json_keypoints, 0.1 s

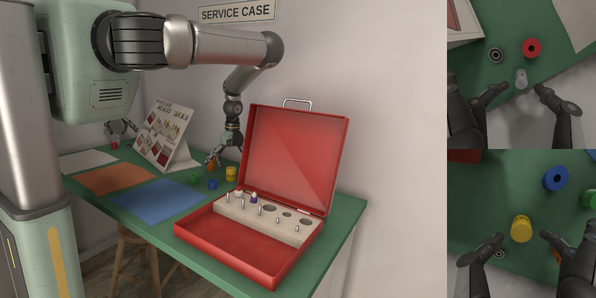R 551 -128 67, 0 -1 -100, -54 84 -1, 62, tips 0 -40 145, 23 102 129, 0 39 147, -23 102 129. L 509 632 75, -1 1 -100, -79 61 2, 43, tips 0 31 145, 23 -102 129, 0 -30 147, -23 -102 129. Base. Camera -305 -751 481, 75 58 -31, 62 -78 2
{"right": {"points": [550.8, -127.4, 187.3, 572.8, -162.8, 67.5, 528.7, -93.9, 67.0], "thumb": [0.0, -40.4, 145.2], "index": [23.0, 102.3, 129.3], "middle": [0.0, 39.0, 147.1], "ring": [-23.0, 102.3, 129.3]}, "left": {"points": [510.6, 630.9, 195.4, 483.7, 651.3, 76.0, 534.0, 612.5, 74.9], "thumb": [0.0, 31.3, 144.6], "index": [23.0, -102.2, 129.4], "middle": [0.0, -29.9, 146.8], "ring": [-23.0, -102.2, 129.4]}, "base": [0.0, 0.0, 0.000]}

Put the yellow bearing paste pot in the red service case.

{"right": {"points": [550.4, -127.8, 175.0, 572.8, -163.2, 55.3, 528.5, -94.3, 54.7], "thumb": [0.0, -40.8, 145.3], "index": [23.0, 102.4, 129.2], "middle": [0.0, 39.4, 147.1], "ring": [-23.0, 102.4, 129.2]}, "left": {"points": [510.3, 632.2, 181.3, 483.4, 653.1, 61.8, 534.3, 613.8, 60.8], "thumb": [0.0, 32.1, 144.6], "middle": [0.0, -30.0, 146.8]}, "base": [0.0, -0.2, 0.000]}
